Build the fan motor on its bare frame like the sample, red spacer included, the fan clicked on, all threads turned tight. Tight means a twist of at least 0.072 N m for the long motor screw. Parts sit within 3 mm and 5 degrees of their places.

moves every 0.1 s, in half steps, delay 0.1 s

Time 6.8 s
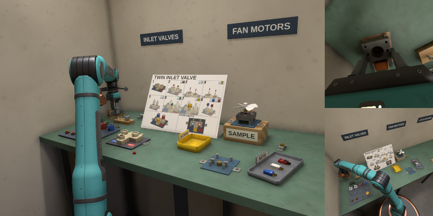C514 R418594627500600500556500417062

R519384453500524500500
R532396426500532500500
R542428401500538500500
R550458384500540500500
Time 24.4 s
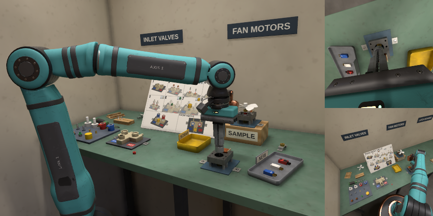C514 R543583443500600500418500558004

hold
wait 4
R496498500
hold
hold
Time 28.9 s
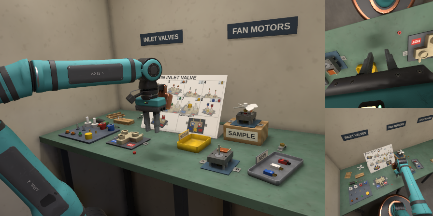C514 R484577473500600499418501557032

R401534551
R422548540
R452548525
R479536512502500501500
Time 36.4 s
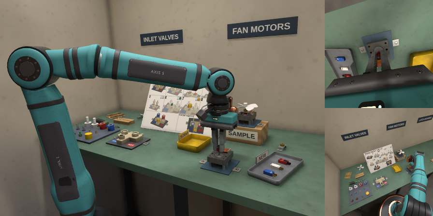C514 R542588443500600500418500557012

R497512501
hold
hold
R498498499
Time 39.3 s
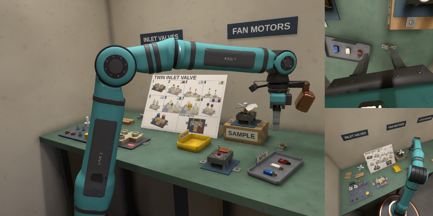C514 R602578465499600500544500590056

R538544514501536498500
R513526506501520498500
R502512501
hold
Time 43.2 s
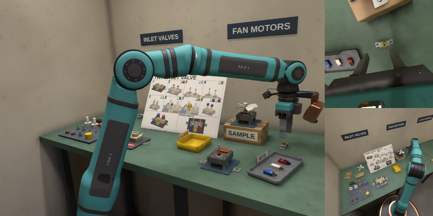C514 R610587469499600499568501574056

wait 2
R501512507
R504530515
R506552523
R507562526500502500500
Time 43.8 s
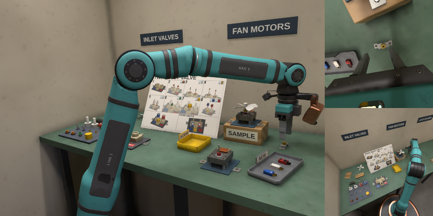C514 R611590470499600499568501573056

R505558521
R502544510
R498524504
hold
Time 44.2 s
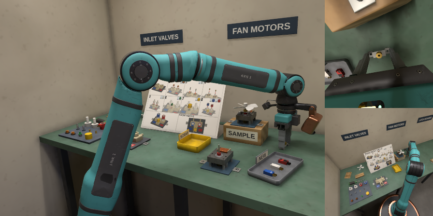C514 R612600473499600499568501573056

hold
hold
R497498501500500500460
R497498501500500500460
R498498499500500500460
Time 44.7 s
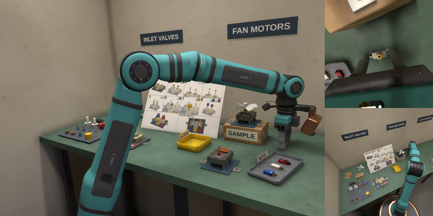C514 R612601474500600500569501573046

R498500499500500500464
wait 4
R498484499500502500500
R498466499500508500500
R495430497500520500500
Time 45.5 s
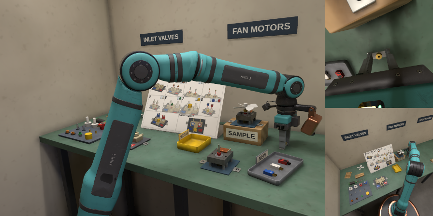C514 R612600474499600500569501572035

R487402496500532500500
R468388489500544500500
R444394477500552500500
R415420465500558500500
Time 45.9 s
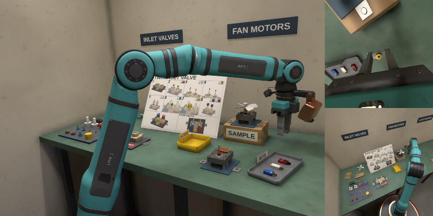C514 R610585472499600500582501557035

R394448457500560500500
R382474451500562500500
R378488449500562500500
R376494448500564500500
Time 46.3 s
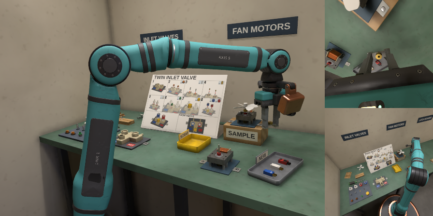C514 R592576465500600500597500524035

R376496448499564502500
R376496448499562502500
R375498450499562502500
R375498450500560500500
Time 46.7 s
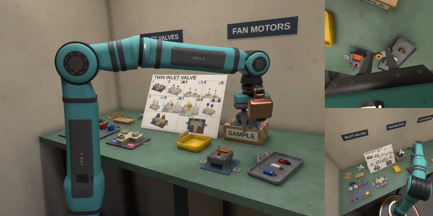C514 R571576455500600500599500486035

R376500448500558500500
R382506451500552500500
R391514455499546502500
R420524467499534502500
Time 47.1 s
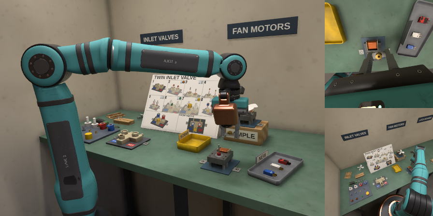C514 R551577446500600501589500454035

R452528481497520501500
R480522490499510502500
hold
hold
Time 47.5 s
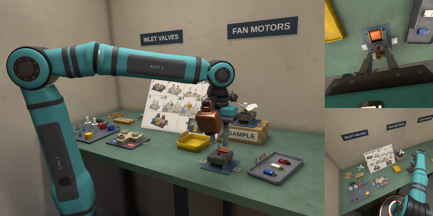C514 R543581443500600500582500443035

hold
R496502500499500497500
R496508500
R496514500
R498518499
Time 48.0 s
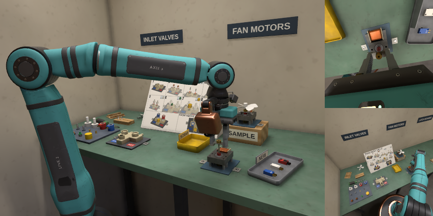C514 R542582443500600500582500442035

R500526500
R498532499
R498532499
R498524499
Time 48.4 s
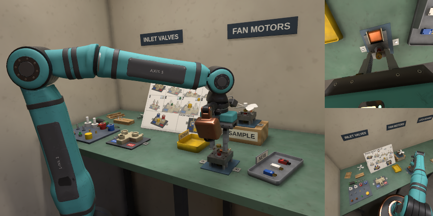C514 R542587443500600500582500442035

R498512499
hold
hold
hold
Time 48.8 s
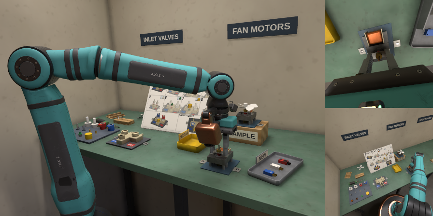C514 R542590443500600500582500442035

R498498499500500500515
hold
hold
hold
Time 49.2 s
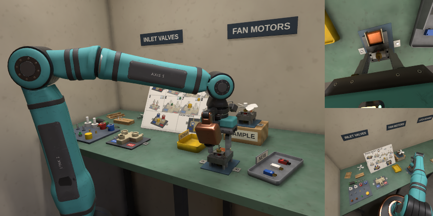C514 R543590443500600500582500442050

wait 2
R497482501
R495464502
R487440513500496500500
R475428532500492500500
R454438562500490500500
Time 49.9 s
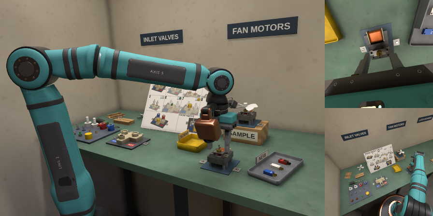C514 R542585444500600500582500443050

R435458586500486500476
R423478602500484500500
R419490610500484500500
R418496611502484501500
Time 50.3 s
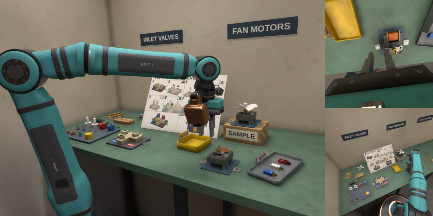C514 R533577456500600499586499449026

R418498611502482501500
R416498610502482501500
R416500610502480501500
R416500610502480501500
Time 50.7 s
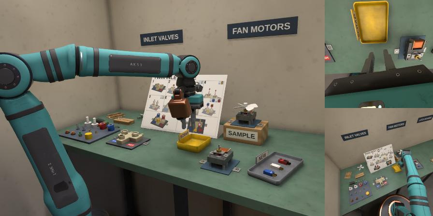C514 R519576475501600499591499458026

R418500611502480501500
R418500611502480501500
R418500611502480501500
R418500611502480501500
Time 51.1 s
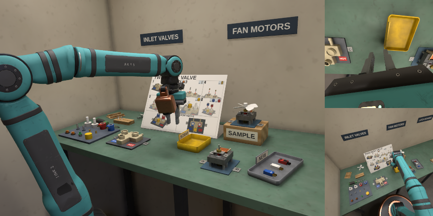C514 R505577494501600499595499469026

R416498610504480502500
R416500612504480502500
R417500613502478501500
R417500613502478501500
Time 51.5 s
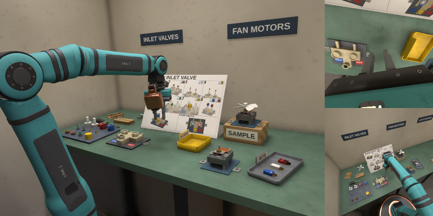C514 R490577513501600499598499480026

R418498611502478501500
R418500611502480501500
R417500613502480501500
R417500613501480503500
